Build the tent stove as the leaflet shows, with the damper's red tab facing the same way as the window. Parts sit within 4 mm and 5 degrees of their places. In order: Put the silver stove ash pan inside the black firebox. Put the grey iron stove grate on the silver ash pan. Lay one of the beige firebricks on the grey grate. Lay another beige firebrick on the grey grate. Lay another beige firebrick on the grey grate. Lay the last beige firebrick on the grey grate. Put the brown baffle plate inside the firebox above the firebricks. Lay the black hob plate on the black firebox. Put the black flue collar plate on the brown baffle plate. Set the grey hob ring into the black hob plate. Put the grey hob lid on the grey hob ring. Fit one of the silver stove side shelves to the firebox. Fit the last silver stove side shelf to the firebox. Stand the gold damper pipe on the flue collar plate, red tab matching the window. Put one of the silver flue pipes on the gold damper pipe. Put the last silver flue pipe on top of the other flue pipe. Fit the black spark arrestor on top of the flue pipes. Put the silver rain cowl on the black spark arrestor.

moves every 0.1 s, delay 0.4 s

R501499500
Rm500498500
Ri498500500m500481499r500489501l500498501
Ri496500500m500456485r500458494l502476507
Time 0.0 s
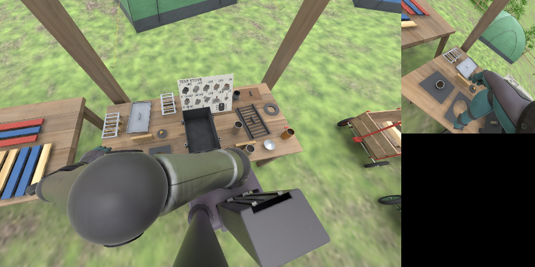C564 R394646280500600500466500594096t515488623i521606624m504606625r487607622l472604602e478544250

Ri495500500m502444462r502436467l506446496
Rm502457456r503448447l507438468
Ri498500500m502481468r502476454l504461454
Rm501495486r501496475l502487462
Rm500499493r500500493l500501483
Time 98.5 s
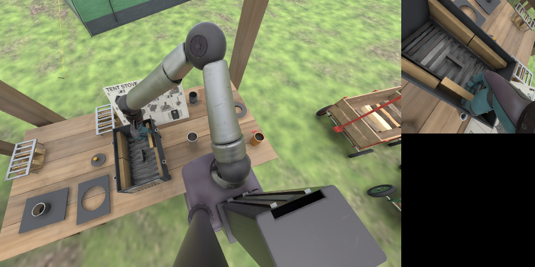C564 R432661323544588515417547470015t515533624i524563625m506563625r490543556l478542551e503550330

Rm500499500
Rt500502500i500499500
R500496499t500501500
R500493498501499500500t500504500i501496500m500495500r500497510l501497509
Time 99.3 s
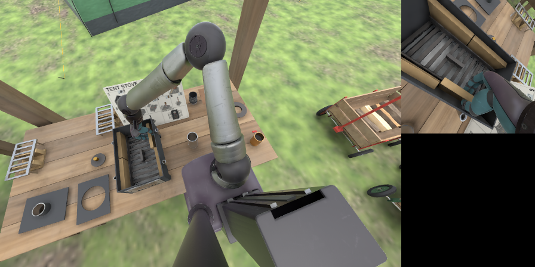C564 R432661323544588515417547470019t515531624i523564625m506564625r490543556l478542551e502550330

R502498500504500488500t503529488i498486494m499487493l501500497
R502498500t502521492i498489496m499490495r500500498l501500499
R501493500500500499500t500506498i500496499m500495499r500500501l500500501
R499487499499500504500t500498501i500501501m500500501r500500502
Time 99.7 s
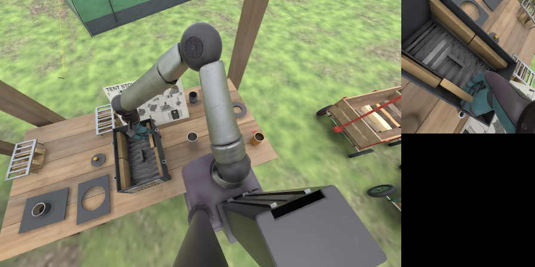C564 R432658323553582520423557472018t515531625i524563626m506563626r490540565l479539559e497550327

R497476498497500511500t500497501i500502501m500501501r500500502e525489500
R496469497495500516500t500494501i500504501m500503501r500500502l500500501
R497474498495500514500i500501500
R499484499497500509500
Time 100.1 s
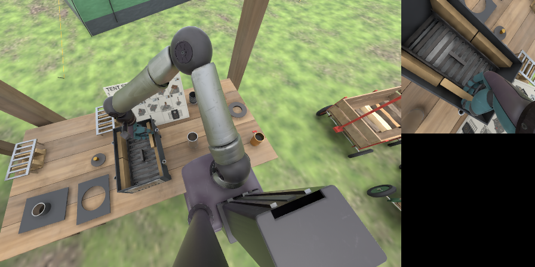C564 R433658323559578522427563473018t515532624i523564625m506565625r490540563l479539557e495550326

hold
Rl500500501
hold
hold
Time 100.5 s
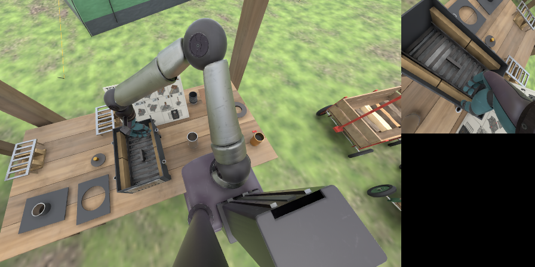C564 R431649322547587518419550470020t515529624i524565626m506565626r490540566l478539559e504546326

R503487501500502500500
R507476506500506501500t500497500i500502499m500502499
R519475521499518503500
R532484537499530505500t500498500i500502500m500502500
R542496550499540506500
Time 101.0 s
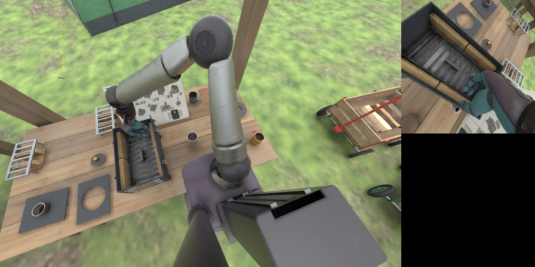C564 R430648322545588517418548470020t515529624i524565626m506565626r490540566l478539560e505546326

R546504555500544507500
R548507556501546507500
R549509555502546507500
R550509555503546507500
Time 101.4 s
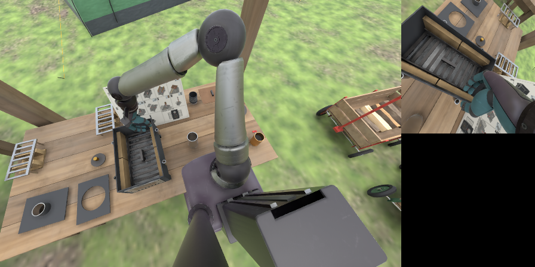C564 R435642327545589509413546483025t515527624i524566625m506566625r490540566l478539560e512541323

R550509555504546507500
R550509555505546506500e508493488
R550509554506546505500e502495491
R550509553506546504500
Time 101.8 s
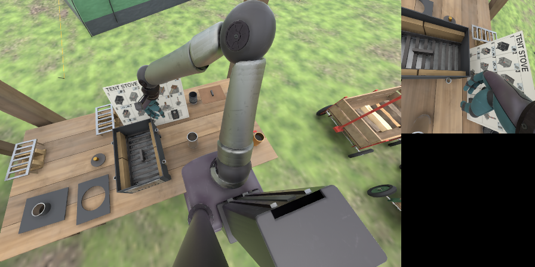C564 R450645347536592486414538533025t515527624i524567625m506567625r490540566l478539560e524536316

R549509553507546503500
R549510553507546503500
R548512552508546502500
R548515552508546501500
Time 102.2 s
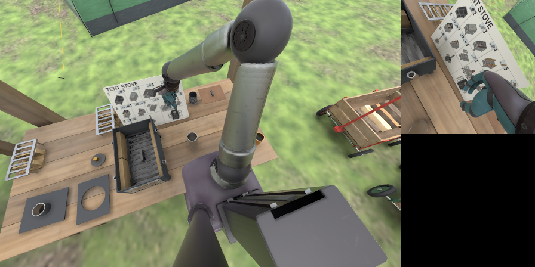C564 R463648362521595477436532570025t515527624i524567625m506567625r490540566l478539560e526534313

R547518550508545499500
R546521550508544498500
R545523549508544497500
R544525549507544497500
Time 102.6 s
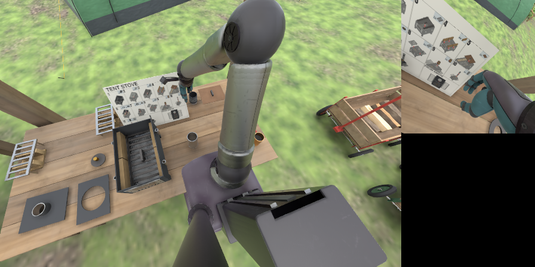C564 R480652382503597477484523596025t515527624i524567625m506567625r490540566l478539560e519535314

R543526549507543496500e465536536
R543527549506543495500e470543540
R542529548506543494500e474549542
R542530548505543494500
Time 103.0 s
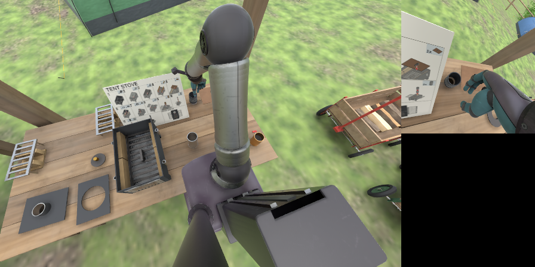C564 R492658397495599484527517595025t515527624i524567625m506567625r490540566l478539560e510539319

R540530546505541494500
R536527540504536494500
R529522532503529495500
R519514520502519497500
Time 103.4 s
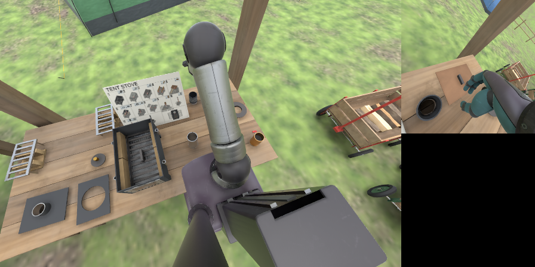C565 R506667413494600493569509572025t515527624i524567625m506567625r490540566l478539560e501552331

hold
hold
R501500500500501500500
hold
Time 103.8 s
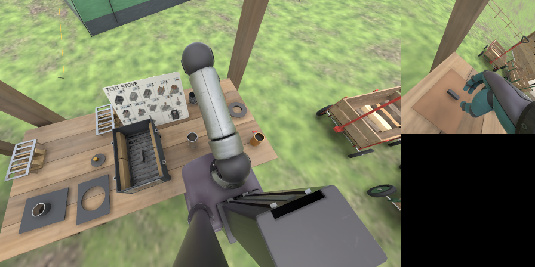C565 R518676427499600499593501537025t515527624i524567625m506567625r490540566l478539560e497570344

hold
hold
R500509500
R500518500
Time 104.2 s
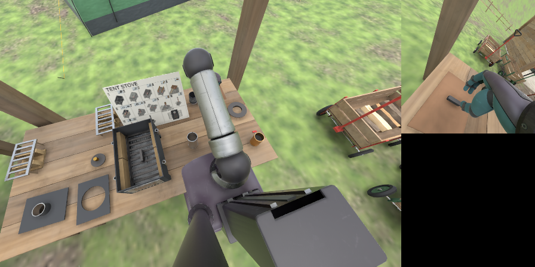C565 R520678430500600500596500529025t515527624i524567625m506567625r490540566l478539560e497575347

R500529500500501500500
R500534500
R500533500
R500529500
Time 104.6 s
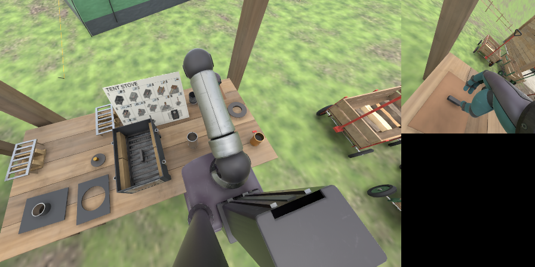C565 R520679430500600500596500529025t515527624i524567625m506567625r490540566l478539560e497575347

R501523499
R501517499
R501511499
hold
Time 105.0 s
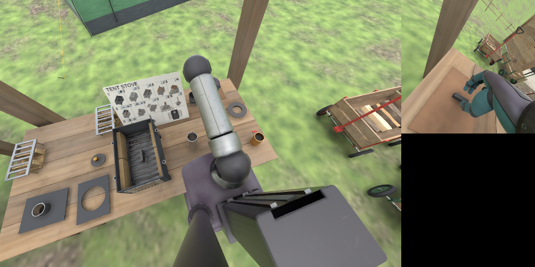C565 R520689430500600500596500528025t515527624i524567625m506567625r490540566l478539560e496582349

hold
hold
hold
Rt500505500i500495500m500495500
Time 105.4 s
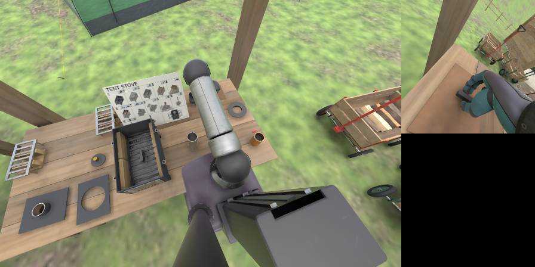C565 R520695430500600500596500528025t515527624i524567625m506567625r490540566l478539560e495587351

hold
Rt500505500i500495500m500495500
Rt500504500i500494500m500495500
Rt500504500i500495500m500495500
Rt500504500i500494500m500495500
Rt500499500i500494500m500494500
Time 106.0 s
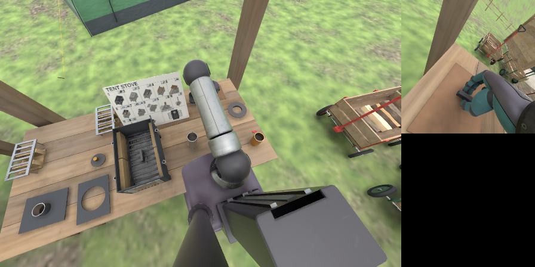C565 R520695430500600500596500528018t515530624i524563626m506563626r490540566l478539560e495587351

Rt500503499i500497499m500498499
Rt501510496i499495497m500496497r500500498l501501498
Rt502518494i498494497m500495496r500500497
R500491500t502519494i498493497m500493496l501501497
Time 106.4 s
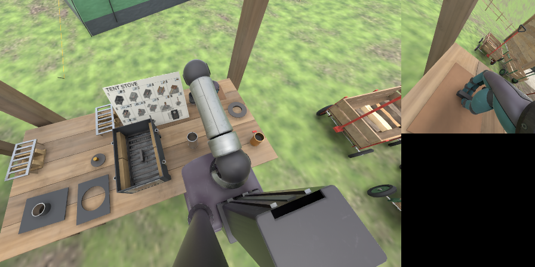C565 R520695430500600500596500528010t515533625i524558626m506558626r490540566l478539560e495587351

R501475500t502517494r500500497
R501456500t502516495i498492497r500500497l500500498
R501440499l500500498e507461487
R500430499r500500497l500500498
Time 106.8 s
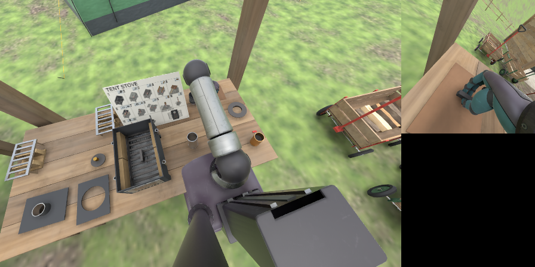C565 R520695430500600500596500528008t515534624i524557625m506557625r490540564l479540558e495587351

R501426499
R501425499r500501497l500501498
R501426499
R500427499
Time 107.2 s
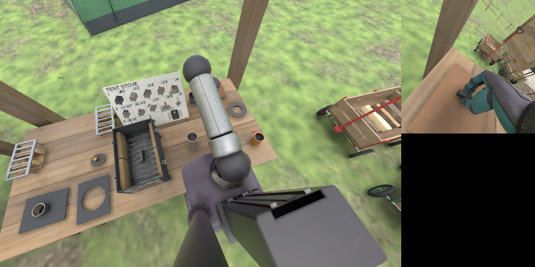C565 R520685430500600500596500528007t515535624i523557625m507557625r490540561l479540556e496580348

R500427500r500501498l500501498
R501427499
R501427499
R501430499r499501499l500500499
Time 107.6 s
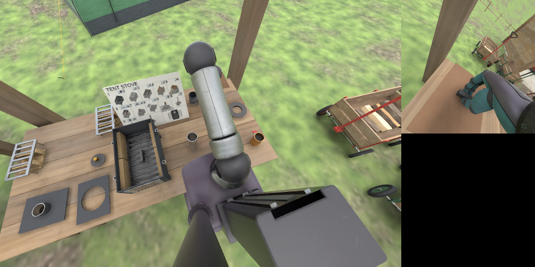C565 R520662430500600500596500528007t515535624i523557625m507557625r490541558l478541553e499566342

R501436499
R501451499
R501470499
Re505498500
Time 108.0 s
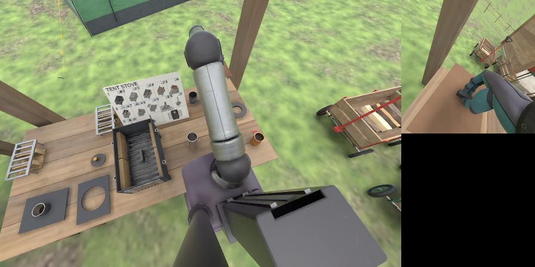C565 R520639430500600500596500528007t515535624i523557625m507557625r490542556l478542551e501557336

hold
hold
hold
hold
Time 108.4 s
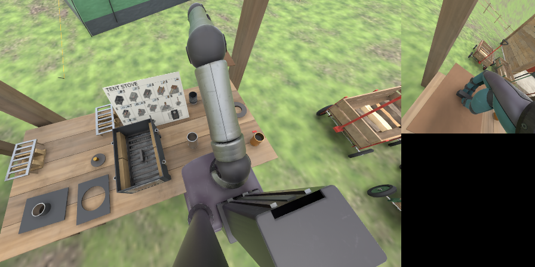C565 R520622430500600500596500528007t515535624i523557625m507557625r490542556l478542551e503553333

hold
hold
hold
hold
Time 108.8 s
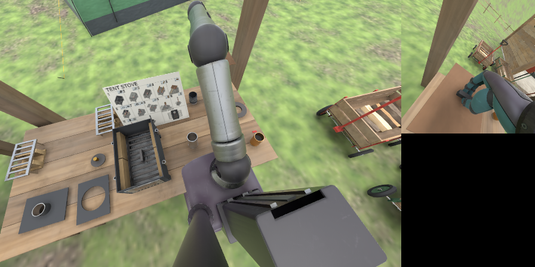C565 R520621430500600500596500528007t515535624i523557625m507557625r490542556l478542551e504552333

hold
B498503500
B493510500
B485521500
B477532500
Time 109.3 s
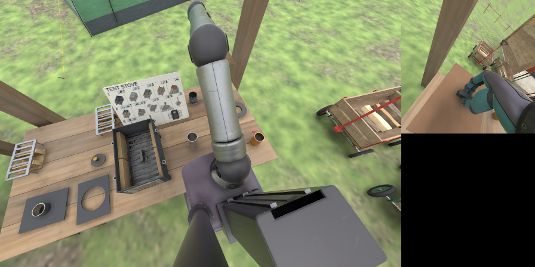C565 R520621430500600500596500528007t515535624i523557625m507557625r490542556l478542551e504552333

B471541500
B467547501
R500499499 B465551501
R500499499 B464552500
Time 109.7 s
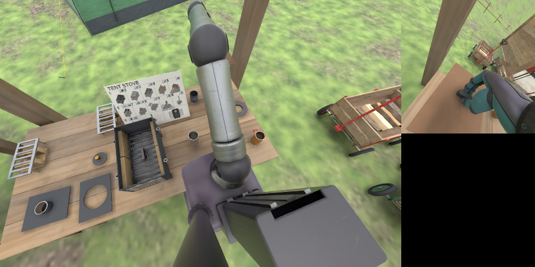C565 R520622430500600500596500528007t515535624i523557625m507557625r490542556l478542551e502552330

B465550500
B468545500
B473538501
B480529500
